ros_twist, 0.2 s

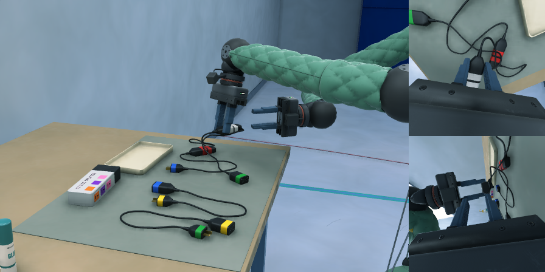R 661 459 109, 83 56 -2, -2 -1 -100, 34. L 742 527 92, 11 20 -97, 81 -59 -3, 29. Camera 370 1745 458, 32 -90 -29, -94 -34 2

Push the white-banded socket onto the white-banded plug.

right_twist: {linear: {x: -0.097, y: -0.067, z: 0.041}, angular: {x: 0.00, y: 0.00, z: 0.00}}
right_gripper: {position: 0.034}
left_twist: {linear: {x: 0.007, y: -0.011, z: -0.130}, angular: {x: -0.01, y: -0.07, z: 0.57}}
left_gripper: {position: 0.000}
